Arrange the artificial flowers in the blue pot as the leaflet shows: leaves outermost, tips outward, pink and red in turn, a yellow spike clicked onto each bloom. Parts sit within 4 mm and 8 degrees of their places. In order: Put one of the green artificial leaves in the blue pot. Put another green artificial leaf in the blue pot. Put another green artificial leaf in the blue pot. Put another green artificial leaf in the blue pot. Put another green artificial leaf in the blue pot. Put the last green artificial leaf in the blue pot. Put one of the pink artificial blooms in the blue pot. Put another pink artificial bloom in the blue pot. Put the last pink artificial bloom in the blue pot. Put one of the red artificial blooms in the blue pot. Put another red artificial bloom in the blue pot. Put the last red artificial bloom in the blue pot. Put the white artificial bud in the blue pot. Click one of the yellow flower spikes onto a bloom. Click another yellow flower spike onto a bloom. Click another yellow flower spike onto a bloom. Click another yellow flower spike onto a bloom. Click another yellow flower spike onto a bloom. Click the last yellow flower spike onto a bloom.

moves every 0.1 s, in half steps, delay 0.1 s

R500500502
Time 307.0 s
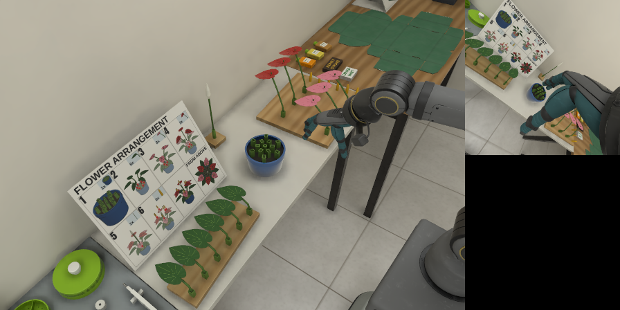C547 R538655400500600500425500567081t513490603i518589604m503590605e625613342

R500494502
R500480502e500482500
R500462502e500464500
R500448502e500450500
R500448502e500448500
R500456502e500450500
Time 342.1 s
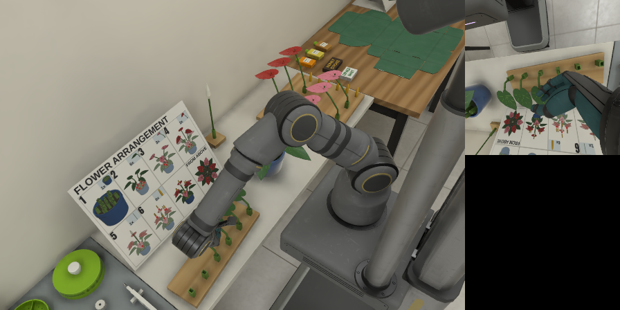C547 R469707382495531595506595470017t512524605i518554605m503554605e516621383

R459530424500424502500
R464532433499430504500
R470532448500442502500
R476528465500454502500
R486520482500472502500
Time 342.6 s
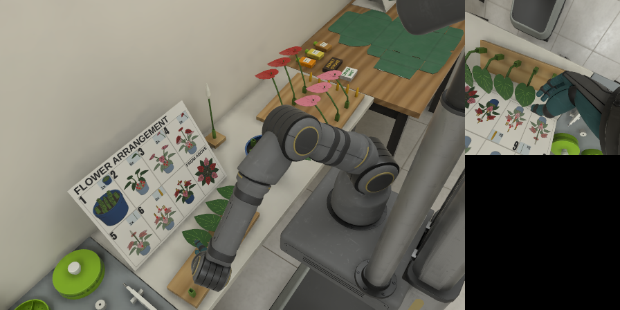C547 R460713368453530583518595476017t512524605i518554605m503554605e515623378

hold
R500502500
hold
hold
hold
hold
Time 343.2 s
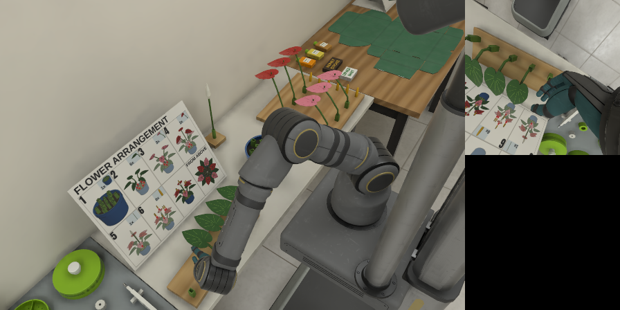C547 R459715366446529579519596477017t512524605i518554605m503554605e515623377

R499498504
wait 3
R498516514500496500500
R496532528500494498500
R496540544500494498500
R497534552
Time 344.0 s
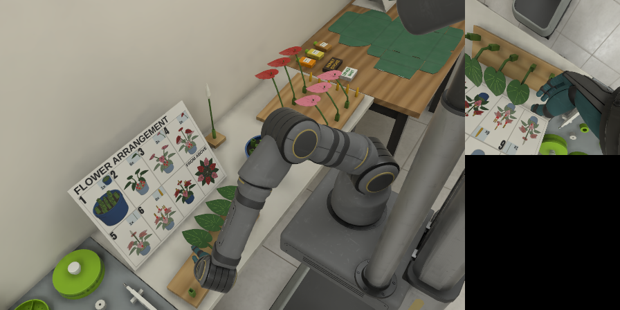C547 R458719369444530578520595478017t512524605i518554605m503554605e514624378

R499524554
R500516548
R502508534
R502502518
hold
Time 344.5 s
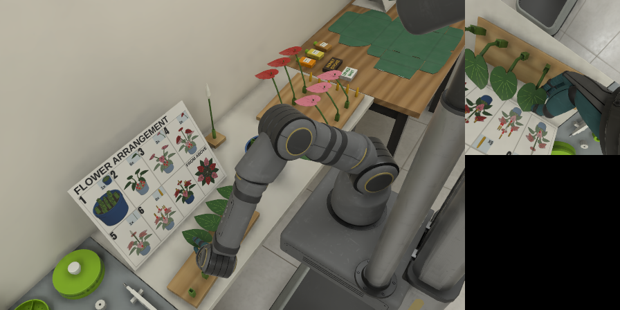C547 R458723379444530577520595478017t512524605i518554605m503554605e514624380

R500498502
hold
Rt501507500i500494500m500494500
Rt501510499i500489499m500490499
hold
hold
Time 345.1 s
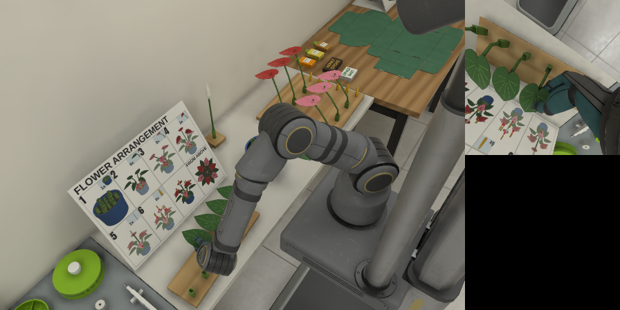C547 R458723379444530577520595478001t513532604i518546605m503546604e514624380

hold
Rt500504500i500497500
Rt500506500i500496499
Rt500507499i499495498m501498499
Rt500508498i499495497m501497499
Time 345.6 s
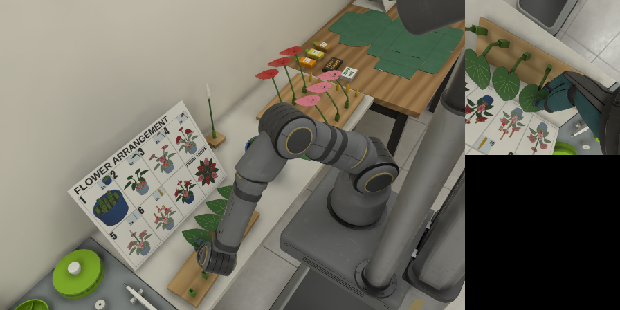C547 R458723379444530577520595478000t513534605i518544605m504545604e514624380

Rt500508496m501497498
Rt500509494i500494496m501496498
hold
hold
hold
R500480502
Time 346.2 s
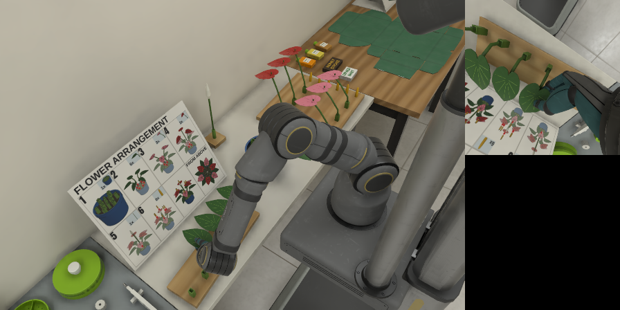C547 R458723379444530577520595478000t513534603i518544603m505543604e514624380

R500460502
R500442502
R502432502i499499501m497501500
R501416504i499496500
R503402504500502500500t500508497i499493499m497501501
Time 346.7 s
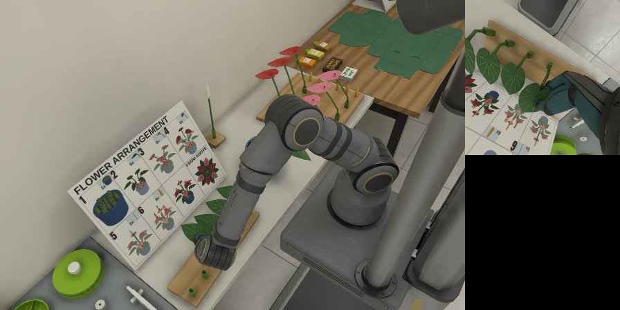C547 R458713379443530577520595478000t513535603i518545604m504545604e519617383

R510392519500512502500t500506498m498498500
R520394535499524504500t500504500m500496500
R538406567501546504500i500492497m503494498
R557422592501564506500
R570440612499578506500
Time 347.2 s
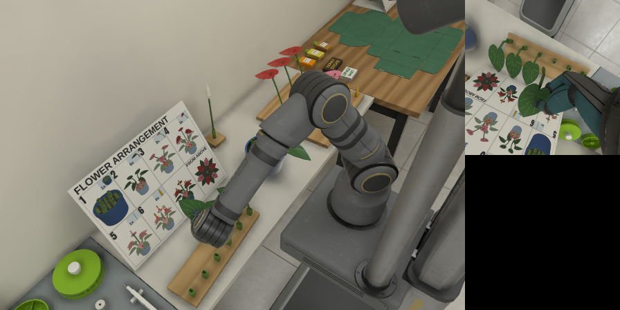C547 R462692386457529585514596475000t512533604i518542605m503544605e532608387

R577454621499584506500
R580468627497586506500
R582476630498586504500
R586484632498586504500
R586488632498586502500
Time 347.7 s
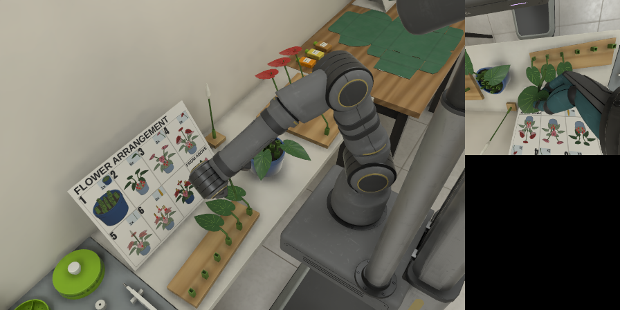C547 R481683412512530595493595471000t512532604i518542605m504543605e540604393

R588494632498586500500
R588496632496586498500
R588502630496586498500
R588506630497584496500
R588512632499584496500
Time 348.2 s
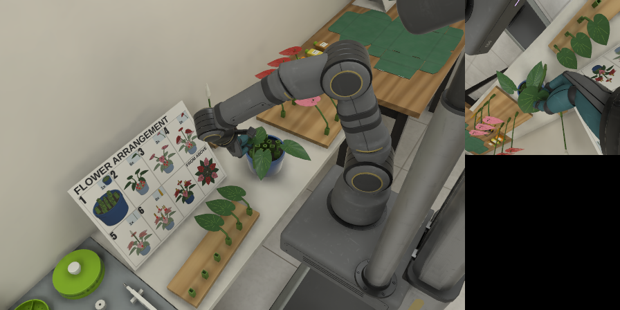C547 R501682440566532568477595478000t512532604i518541605m504543605e540605401

R586518632499584494500
R586528634499582494500
R582538630499578494500
R574552610499562494500
R564562585501544494500
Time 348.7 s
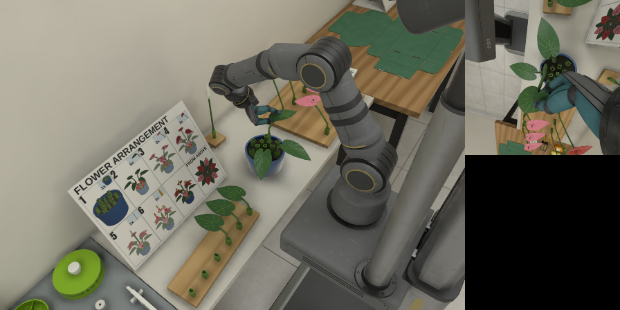C547 R521688466594529516472596493000t512532604i518541605m504543605e532614418

R545566554
R528560532
R512540516
R505520507500500502500
hold
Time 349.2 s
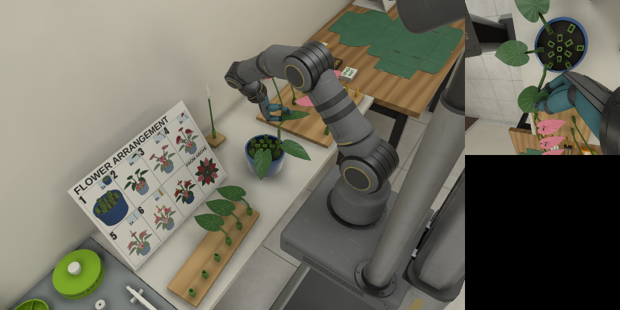C547 R528699475596526502474596497000t512532604i518541605m504543605e529620425

hold
hold
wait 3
R498500498
hold
hold
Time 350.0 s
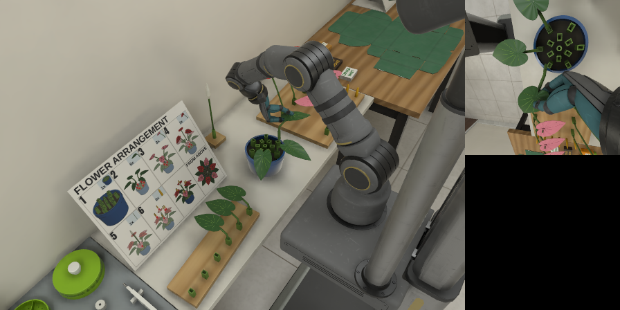C547 R528700475596527502473596497000t512532604i518541605m504543605e529620425

hold
hold
R502500502506500501500
R502500500514502502500
R502502500518504504500
R500502500520504505500
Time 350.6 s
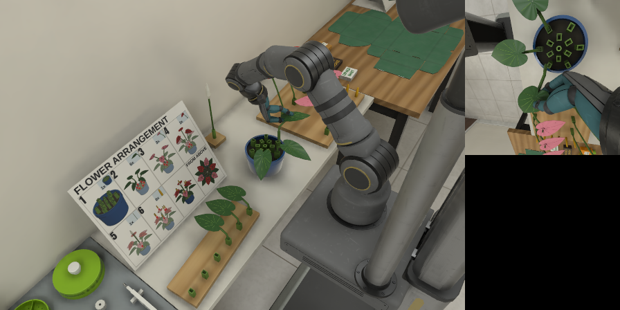C547 R528700475596528503472596502000t512532604i518541605m504543605e530619424

R500504502516502504500
R500504500512502502500
R500506500
R500510500
R500512502
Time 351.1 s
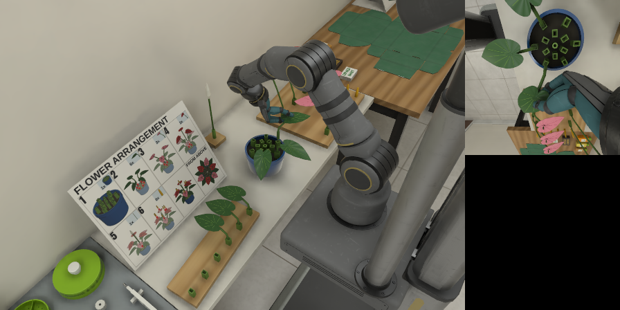C547 R528701475596529504471595511000t512532604i518541605m504543605e530618422

R500512502
R502510500
R502510500
R502512500
R500512502
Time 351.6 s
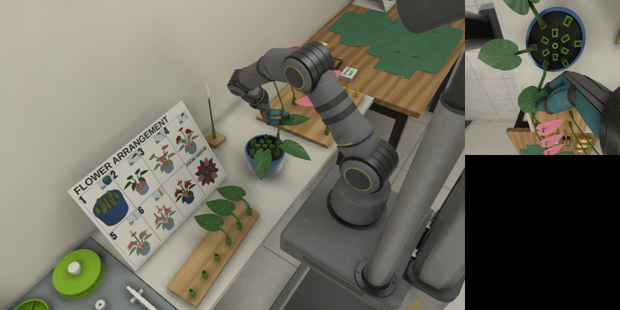C547 R529704475596529504471595511000t512532604i518541605m504543605e529619423

hold
hold
R500500500
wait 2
R500512500
R500522500
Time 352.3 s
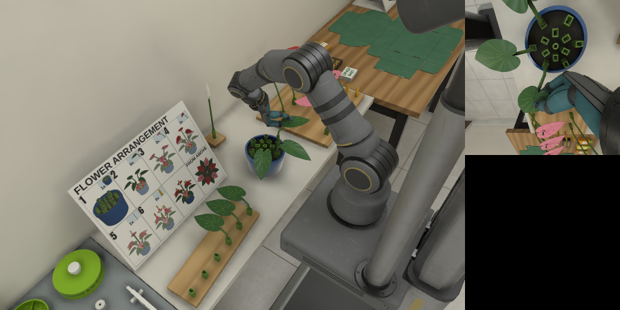C547 R528705475596529504471595511000t512532604i518541605m504543605e528620423

R500530500
R500530500
hold
R500510502
hold
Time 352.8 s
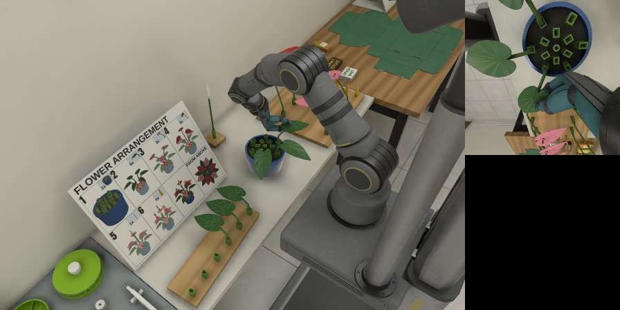C547 R528711475596529504471595511000t512532604i518541605m504543605e527622425

hold
hold
Rt500504499i500501500m500500499
R498498504t500501500i500501500m500501500
R490494519t500499500
R477488537t500498500i500501500m500501500
